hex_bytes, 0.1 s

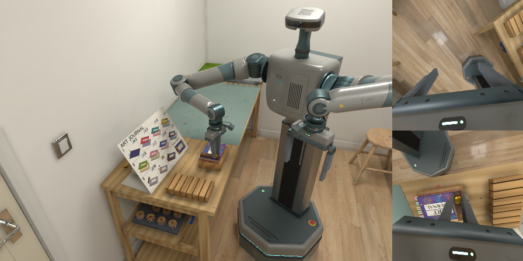R 66 913 1165, 0 100 0, -61 0 -79, 24. L 359 664 754, 0 100 0, -65 0 76, 128. Base. Camera 1013, -2 55 84, 100 4 0

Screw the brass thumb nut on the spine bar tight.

800800800800800800E1F800800800800800800000800800800
